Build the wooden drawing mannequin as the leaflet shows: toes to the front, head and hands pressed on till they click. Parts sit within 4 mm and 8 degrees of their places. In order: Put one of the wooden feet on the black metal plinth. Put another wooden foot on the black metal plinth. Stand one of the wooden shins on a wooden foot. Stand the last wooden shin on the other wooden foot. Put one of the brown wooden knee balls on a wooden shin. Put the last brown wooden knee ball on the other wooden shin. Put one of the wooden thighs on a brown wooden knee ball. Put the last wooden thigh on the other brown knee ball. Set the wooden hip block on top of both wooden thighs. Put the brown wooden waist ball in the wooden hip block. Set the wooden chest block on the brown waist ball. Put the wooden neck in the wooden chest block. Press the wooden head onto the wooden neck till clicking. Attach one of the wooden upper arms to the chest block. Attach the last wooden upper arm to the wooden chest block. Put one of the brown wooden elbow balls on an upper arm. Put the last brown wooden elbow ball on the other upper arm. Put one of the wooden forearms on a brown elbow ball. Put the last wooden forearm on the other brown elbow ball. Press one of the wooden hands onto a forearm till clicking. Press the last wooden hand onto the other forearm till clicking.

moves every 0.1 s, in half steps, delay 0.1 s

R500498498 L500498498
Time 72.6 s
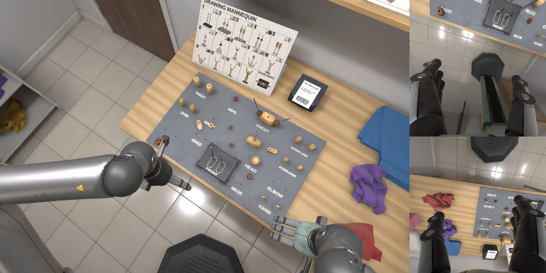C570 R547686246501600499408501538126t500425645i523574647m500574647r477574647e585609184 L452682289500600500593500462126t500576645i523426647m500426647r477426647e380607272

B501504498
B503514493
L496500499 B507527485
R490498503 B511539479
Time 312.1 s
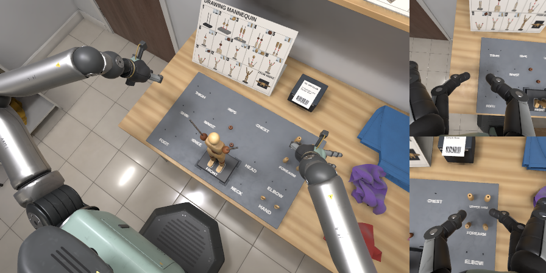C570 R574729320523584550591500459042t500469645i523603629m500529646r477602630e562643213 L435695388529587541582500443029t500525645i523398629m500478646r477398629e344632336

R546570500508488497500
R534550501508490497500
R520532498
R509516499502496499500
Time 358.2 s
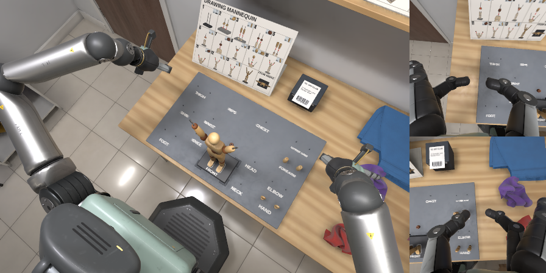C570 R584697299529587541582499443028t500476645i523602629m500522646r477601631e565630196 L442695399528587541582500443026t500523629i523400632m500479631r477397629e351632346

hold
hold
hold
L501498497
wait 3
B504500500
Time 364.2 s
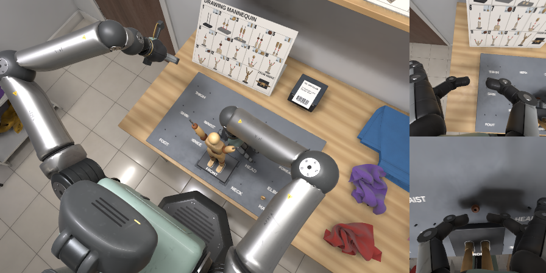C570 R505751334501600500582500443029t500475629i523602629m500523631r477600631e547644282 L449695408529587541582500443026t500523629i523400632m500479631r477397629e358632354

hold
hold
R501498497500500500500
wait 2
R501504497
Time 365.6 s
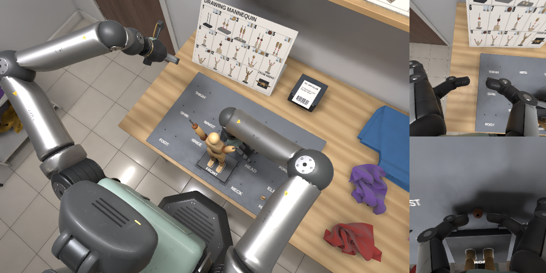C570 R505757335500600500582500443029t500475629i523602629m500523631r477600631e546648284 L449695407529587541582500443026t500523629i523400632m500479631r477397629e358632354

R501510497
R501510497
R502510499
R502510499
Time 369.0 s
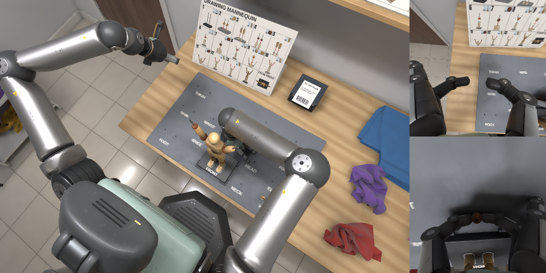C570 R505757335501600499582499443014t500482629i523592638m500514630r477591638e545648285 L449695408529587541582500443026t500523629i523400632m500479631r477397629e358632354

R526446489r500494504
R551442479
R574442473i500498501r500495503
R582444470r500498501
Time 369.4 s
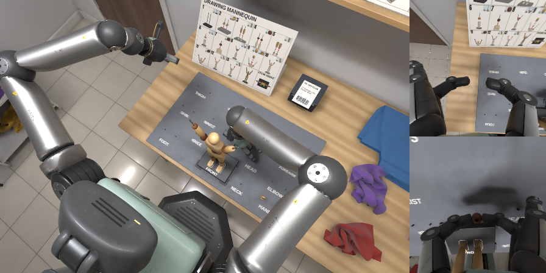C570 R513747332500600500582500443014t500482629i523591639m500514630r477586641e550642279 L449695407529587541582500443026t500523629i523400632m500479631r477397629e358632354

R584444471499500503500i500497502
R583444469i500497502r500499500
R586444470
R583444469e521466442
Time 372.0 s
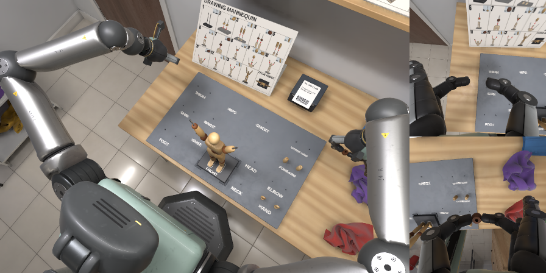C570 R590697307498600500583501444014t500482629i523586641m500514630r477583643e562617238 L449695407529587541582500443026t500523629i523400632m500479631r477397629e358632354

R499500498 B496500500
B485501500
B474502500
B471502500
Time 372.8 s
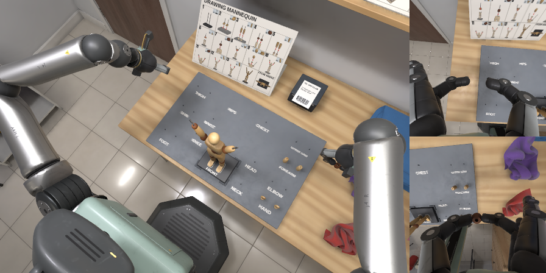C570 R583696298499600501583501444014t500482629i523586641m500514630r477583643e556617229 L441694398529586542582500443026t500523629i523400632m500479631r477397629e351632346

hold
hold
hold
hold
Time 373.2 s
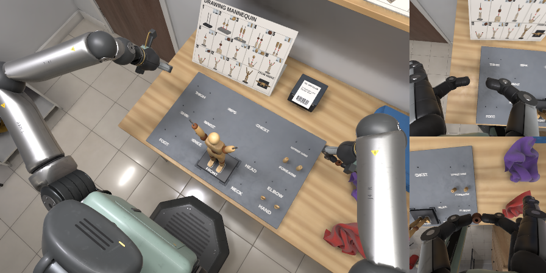C570 R583696298499600500583501444014t500482629i523586641m500514630r477583643e556617229 L442694398529586541582500443026t500523629i523400632m500479631r477397629e351632346

hold
hold
R499498498
R489492495
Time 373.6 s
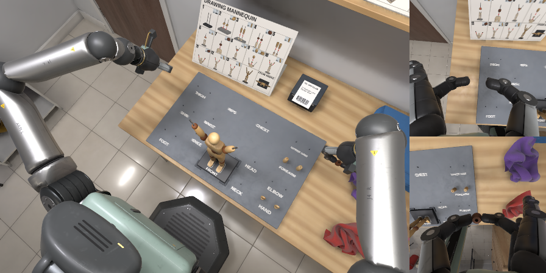C570 R584697299498600500583501444014t500482629i523586641m500514630r477583643e556617230 L443695399528587541582500443026t500523629i523400632m500479631r477397629e351632346

R478486496502500503500
R460476498503500505500e489482488
R442468501506500505500e486474480
R425458501506498508500e489478476
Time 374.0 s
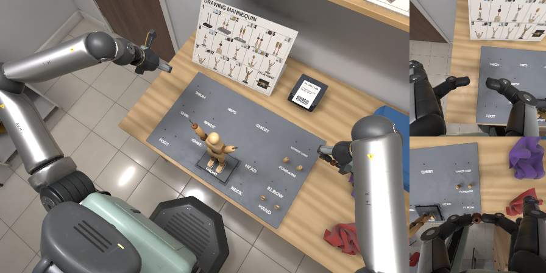C570 R576693299496600503582505444014t500482629i523586641m500514630r477583643e554614226 L442695399529587541582500443026t500523629i523400632m500479631r477397629e351632346

R413452501508498512500e493484473
R412450500508500512500
R410450499507500510500e489480476
R408450500507498510500e481474479
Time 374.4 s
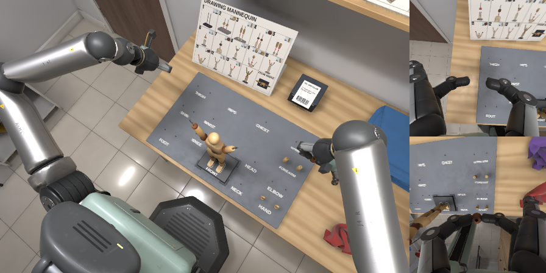C570 R557682300488599508582514445014t500482629i523586641m500513630r477583643e553609219 L442695399529587541582500443026t500523629i523400632m500479631r477397629e351632346

R409450502505498511500e483480483
R408450500505500511500e488488486
R410450499507500510500
R410448499507498510500
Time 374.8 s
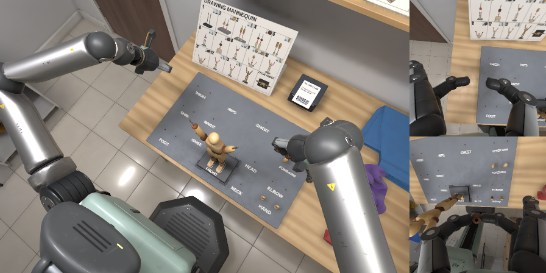C570 R536671300482598513581522446014t500482629i523586641m500513630r477583643e550606214 L442695399529587541582500443026t500523629i523400632m500479631r477397629e351632346

R411450501508498512500
R412452500506500513500
R415454500506500513500
R423464502507498510500
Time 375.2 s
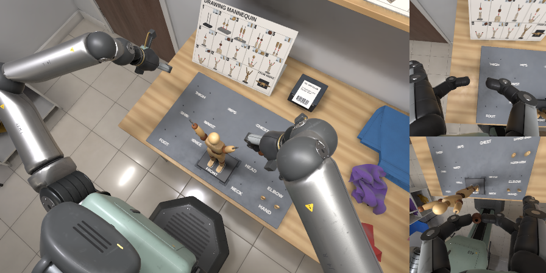C570 R517661301474595517579531448014t500482629i523586641m500513630r477583643e549605213 L442695399529587541582500443026t500523629i523400632m500479631r477397629e351632346

R436478503506498508500
R458496502
R478508500502500503500
R493508500
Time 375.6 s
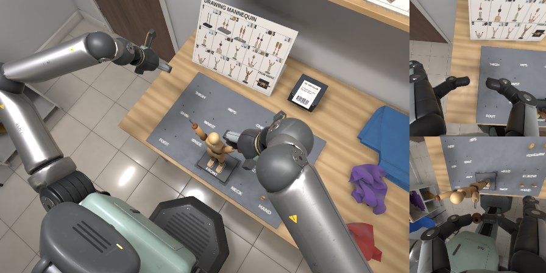C570 R507659302471594520578535449014t500482629i523586641m500513630r477583643e550606214 L442695399529587541582500443026t500523629i523400632m500479631r477397629e351632346

hold
hold
hold
hold
hold
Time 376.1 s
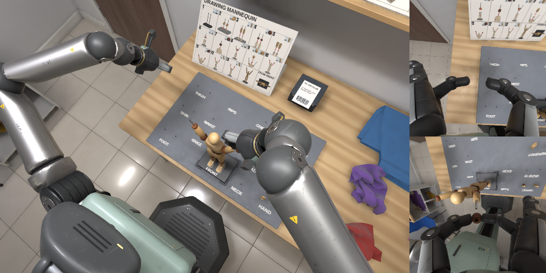C570 R507660302470593520578536449014t500482629i523586641m500513630r477583643e550607214 L442695399529587541582500443026t500523629i523400632m500479631r477397629e351632346

hold
R502498496
hold
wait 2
R501502504501500504500
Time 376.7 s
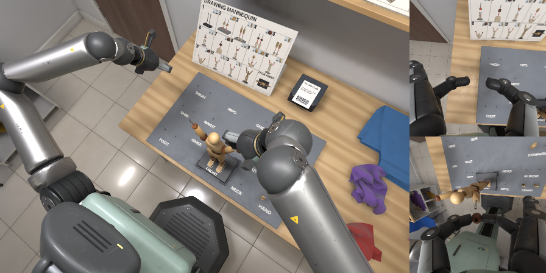C570 R507660302470593520578536449014t500482629i523586641m500513630r477583643e551607213 L442695399529587541582500443026t500523629i523400632m500479631r477397629e351632346

R501506509502500506500
R501510509502500506500
R498512504
R496512501
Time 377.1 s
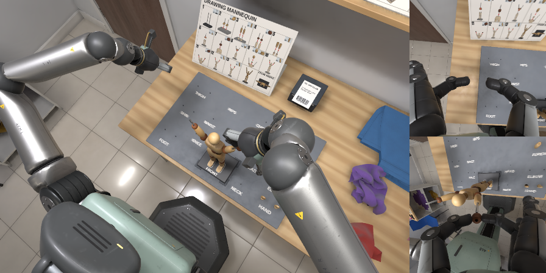C570 R507661304467592521577539449014t500482629i523586641m500513630r477583643e552609215 L442695399529587541582500443026t500523629i523400632m500479631r477397629e351632346

R496512501
R492520503
R491528504
R489534505
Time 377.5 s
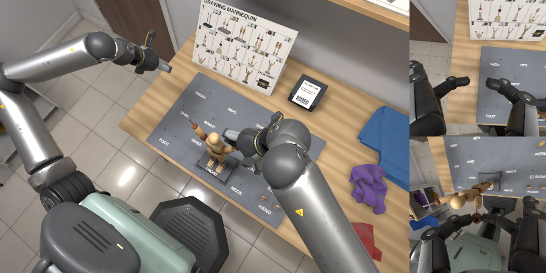C570 R506666305467592521577539449014t500482629i523586641m500513630r477583643e554611216 L442695399529587541582500443026t500523629i523400632m500479631r477397629e351632346

R488532504
R491524501
R493516500
R497508499
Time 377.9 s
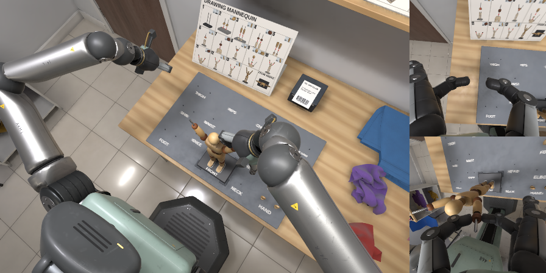C570 R504672306467592521577539449014t500482629i523586641m500513630r477583643e555613218 L442695399529587541582500443026t500523629i523400632m500479631r477397629e351632346

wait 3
Rt500502499m500498500
Rt500500501m500499500
Rt500499500m500501500
hold
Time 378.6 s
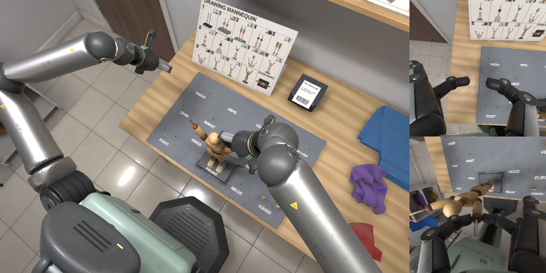C570 R504673307467592521577539449016t500481629i523586641m500515631r477583643e555613219 L442695399529587541582500443026t500523629i523400632m500479631r477397629e351632346

Rt500498500m500501500
Rm500501500
Rt500495500m500505500
hold
Rt500497500i500504498m500505500r500505498
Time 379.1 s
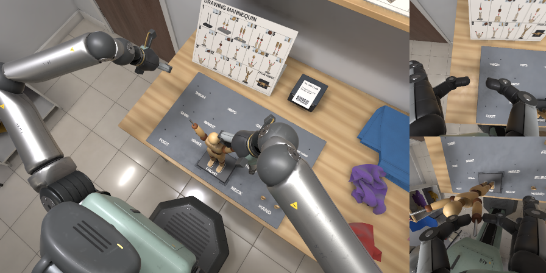C570 R504673307467592521577539449019t500479629i523586641m500516631r477583643e555613219 L442695399529587541582500443026t500523629i523400632m500479631r477397629e351632346

Rt500499500i500510493r500511493
Rt500501500r500513491
Ri500508494r500512492
Ri500508493r500510493
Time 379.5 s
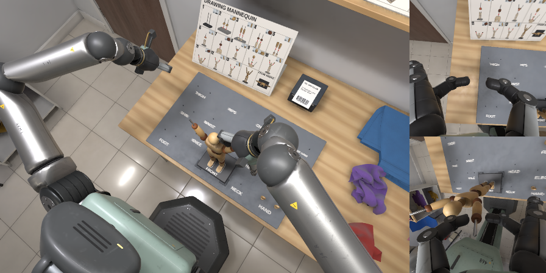C570 R504673307467592521577539449026t500477629i523595636m500521631r477593636e555613219 L442695399529587541582500443026t500523629i523400632m500479631r477397629e351632346

Rr500507495
Ri500505496
hold
R502496499r500501499
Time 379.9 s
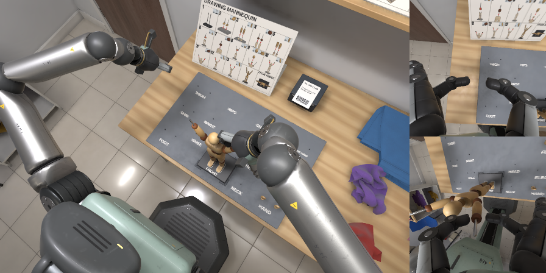C570 R504673307467592521577539449026t500477629i523601630m500521631r477602630e555613219 L442695399529587541582500443026t500523629i523400632m500479631r477397629e351632346

R506490498
R516482501502500499500
R527474503
R531476503501500497500
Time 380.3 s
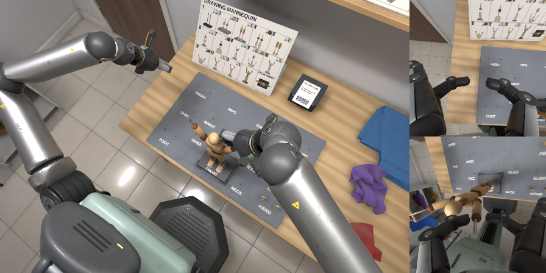C570 R505671307467592521577539450026t500477629i523603629m500521631r477602629e555613218 L442695399529587541582500443026t500523629i523400632m500479631r477397629e351632346

R526484502502500496500
R514490500
hold
hold
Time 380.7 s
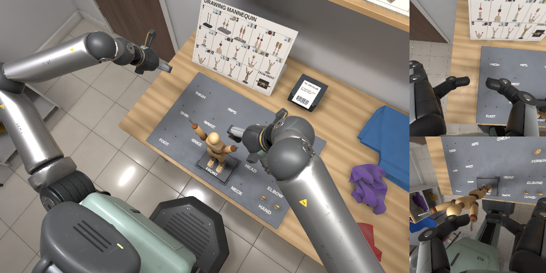C570 R511667308468592522578538450026t500477629i523602629m500521631r477603629e554611217 L442695399529587541582500443026t500523629i523400632m500479631r477397629e351632346

hold
Rt500498502m500502502
Rt500488512m500513511
Rt500471517m500532517
Rt500458515m500541514
Rt500458506m500536506
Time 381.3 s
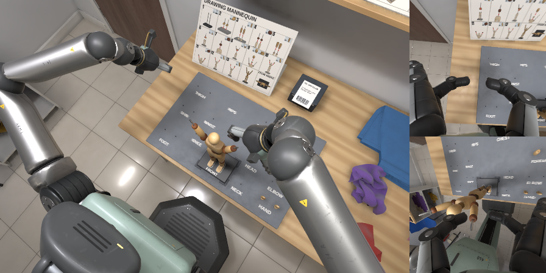C570 R511667308469592522578538450062t500461642i523602629m500541645r477603629e554611217 L442695399529587541582500443026t500523629i523400632m500479631r477397629e351632346

Rm500524500
Rt500484497m500513498
hold
hold
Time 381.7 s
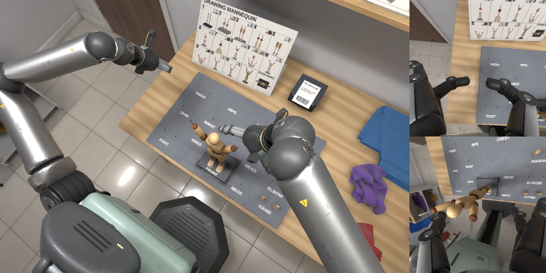C570 R511667308469592522578538450126t500427646i523602629m500571647r477603629e554611217 L442695399529587541582500443026t500523629i523400632m500479631r477397629e351632346

R501500497t500499500m500500499
R503502498t500506500m500496500
R507508495501500497500t500510500m500493500
R511516495501500494500t500512500m500491500
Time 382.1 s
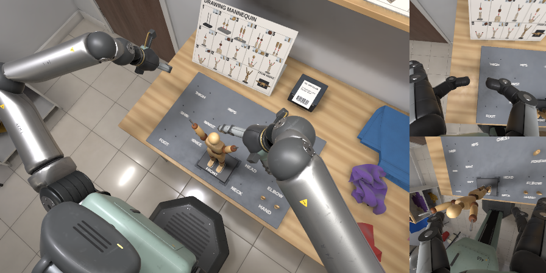C570 R511667308469592522578538450125t500428645i523602629m500571647r477603629e554611217 L442695399529587541582500443026t500523629i523400632m500479631r477397629e351632346

R518524495503500493500t500510500m500490500
R527534493504500492500t500508500m500489500
R533542492505500489500t500506500m500489500
R538548491506500488500t500506500m500488500
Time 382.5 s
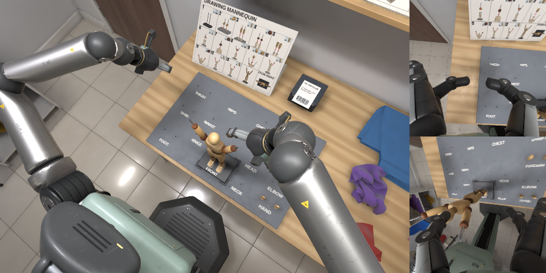C570 R516674307474594524580535451101t500440645i523602629m500558647r477603629e556614215 L442695399529587541582500443026t500523629i523400632m500479631r477397629e351632346

R539552490507500485500t500506500m500488500
R544554489507500485500t500507499m500488500
R544554489507498485500t500507499m500489500e513518486
R542556490507498485500t500508500m500489500e513518486
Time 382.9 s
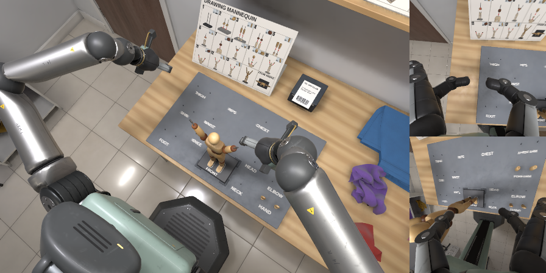C570 R524684306482594528583530453083t500445645i523602629m500546647r477603629e559618213 L442695399529587541582500443026t500523629i523400632m500479631r477397629e351632346

R542556490507500485500t500508500m500488500e515522487
R544556489507500485500t500509500m500488500
R544554489507498485500t500509500m500488500
R542554490510498486500t500509500m500490500
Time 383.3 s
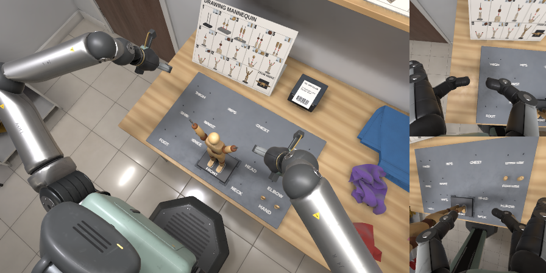C570 R535698304493594533587522456059t500455645i523602629m500531647r477603629e563624208 L442695399529587541582500443026t500523629i523400632m500479631r477397629e351632346

R542554490510498486500t500509500m500495500
R542556490509498484500t500511500m500496500
R544556489509498484500t500512500
R544556489508498487500t500512500
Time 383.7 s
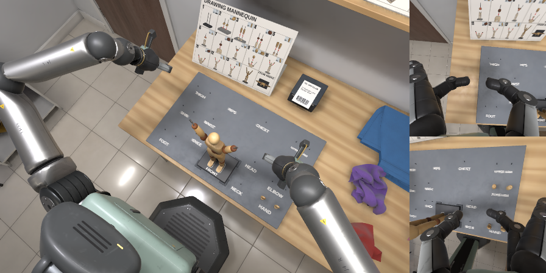C570 R545711303502592539590516459041t500465645i523602629m500523647r477603629e567632204 L442695399529587541582500443026t500523629i523400632m500479631r477397629e351632346

R544556489508498487500t500502499m500496499r500499500e518552480
R542554490510498486500t500504499i500497502m500491498r500496503e517556479
R544556489510498486500t500503500i500500499m500501500r500501500e515560475
R544554489510496486500t500502500i500501499m500501500e511556473
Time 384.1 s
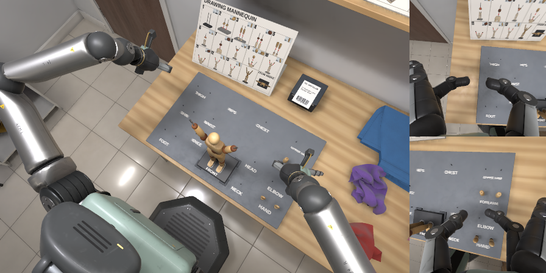C570 R554723302510589545592509462028t500472645i523601631m500518646r477600631e570644199 L442695399529587541582500443026t500523629i523400632m500479631r477397629e351632346

R542554490510496486500t500505499i500499501m500497499r500499501
R538550491510498486500t500503500i500501499m500502501r500501499
R535546491509498489500m500503501e502546472
R529536492506496491500e501540477
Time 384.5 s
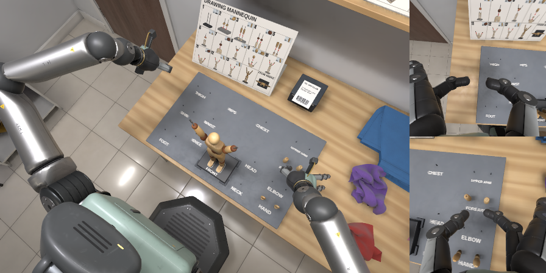C570 R564735300517584552593503465025t500476644i523601630m500519646r477601630e571654193 L442695399529587541582500443026t500523629i523400632m500479631r477397629e351632346

R523528494505498494500
R514518495504500495500
R507510495502500496500
R502502499
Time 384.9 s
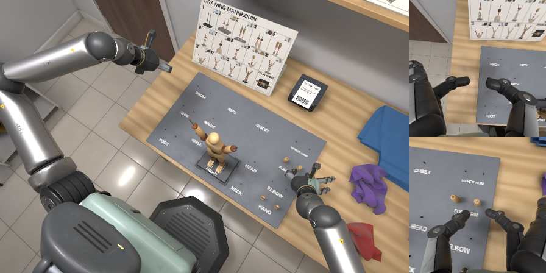C570 R568740299520582554594500466028t500476645i523602629m500522647r477602629e571658190 L442695399528587541582500443026t500523629i523400632m500479631r477397629e351632346

hold
hold
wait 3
R497498499
R496498501
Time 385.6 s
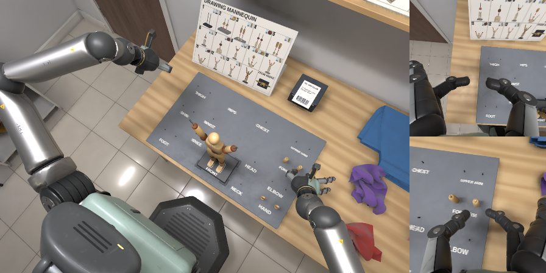C570 R568741299520581555594500466028t500476645i523602629m500522647r477602629e571658190 L442695399528587541582500443026t500523629i523400632m500479631r477397629e351632346

hold
hold
hold
R499506503503498501500
R501514509
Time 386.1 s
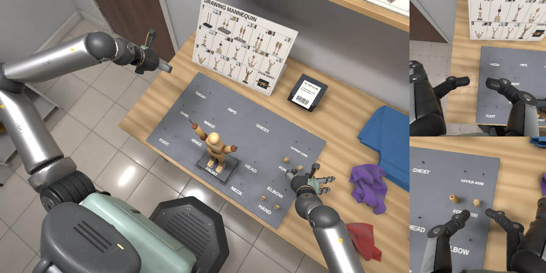C570 R568741300520581555594500466028t500476645i523602629m500522647r477602629e571658190 L442695399528587541582500443026t500523629i523400632m500479631r477397629e351632346

R504522512
R504526517
R505528518
R505528518
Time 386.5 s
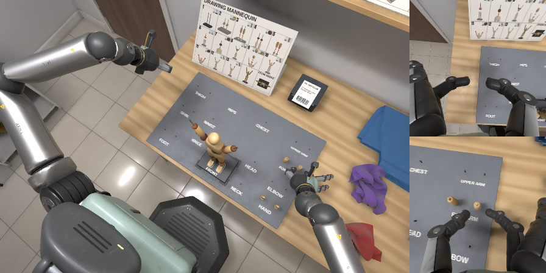C570 R569746303519581556594500467028t500476645i523602629m500522647r477602629e572660195 L442695399528587541582500443026t500523629i523400632m500479631r477397629e351632346

R506524515
R504516512
R501508504
hold
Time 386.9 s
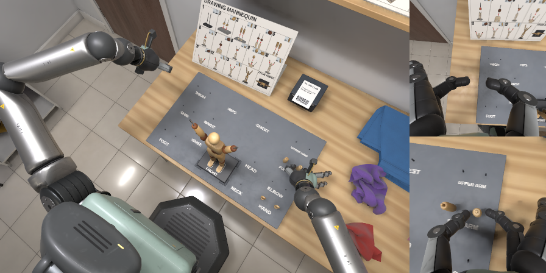C570 R570751307519581556594500467028t500476645i523602629m500522647r477602629e573661199 L442695399528587541582500443026t500523629i523400632m500479631r477397629e351632346

R499498498
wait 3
Rt500503500m500496500
Rt500505500m500495500
Rm500495500
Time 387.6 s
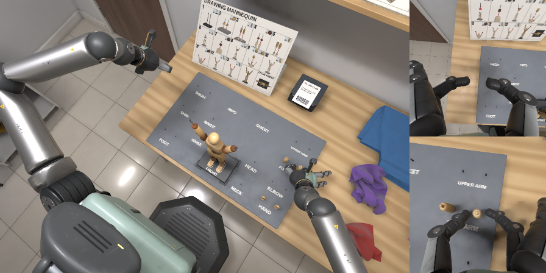C570 R570751307519581556594500467026t500477645i523602629m500521647r477602629e573661199 L442695399529587541582500443026t500523629i523400632m500479631r477397629e351632346

Rt500505500m500494500
Rt500505500m500495500
Rm500494500
Rt500502500m500497500
